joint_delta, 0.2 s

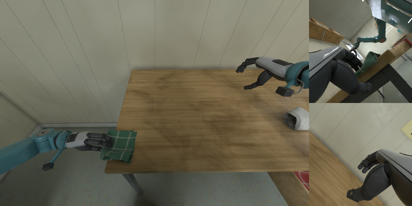R joints 39 62 -1 119 54 -60 21, 596 -360 982, 49 8 -87, 85 15 50, 59, tips 15 10 124, 21 84 125, 4 84 125. L joints 35 67 -50 100 164 -62 -114, 401 193 792, 2 -79 -62, -2 62 -79, 41, tips 15 -19 124, 21 -75 125, 4 -76 125. Torso joints 173. Base. Head 0 45. Camera 211 0 1227, 71 0 -71, 0 -100 0

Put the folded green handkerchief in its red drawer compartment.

R501500500500500500500501t500500500i500500500m500501500 L477494535508482502520494t500496500i500505500m500504500 B500500500
